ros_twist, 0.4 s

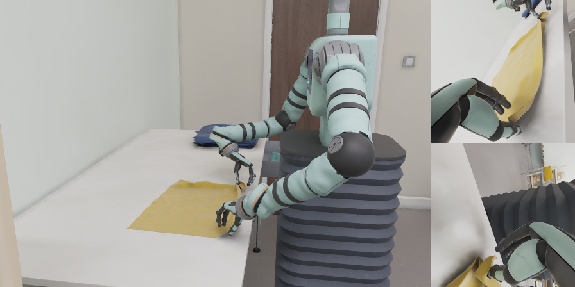R 288 -122 835, 0 50 -87, -100 -3 -1, 26, tips 12 22 105, 19 59 107, 3 63 108. L 299 246 828, 29 -17 -94, -66 67 -33, 27, tips 14 -21 106, 18 -60 107, 3 -61 107. Base. Camera 157 1303 1359, 16 -95 -25, -99 -16 0

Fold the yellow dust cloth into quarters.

right_twist: {linear: {x: -0.018, y: -0.006, z: 0.012}, angular: {x: -0.03, y: -0.01, z: 0.00}}
right_gripper: {position: 0.059}
right_thumb: {thumb_x: 0.000, thumb_y: 0.000, thumb_z: -0.001}
right_index: {index_x: -0.004, index_y: 0.003, index_z: -0.001}
right_middle: {middle_x: 0.001, middle_y: 0.003, middle_z: -0.003}
left_twist: {linear: {x: -0.011, y: 0.001, z: 0.013}, angular: {x: 0.02, y: 0.03, z: -0.02}}
left_gripper: {position: 0.060}
left_thumb: {thumb_x: -0.001, thumb_y: -0.002, thumb_z: -0.002}
left_index: {index_x: -0.003, index_y: -0.003, index_z: -0.002}
left_middle: {middle_x: 0.000, middle_y: -0.015, middle_z: -0.003}
cmd_vel: {linear: {x: 0.000, y: 0.000}, angular: {z: 0.000}}
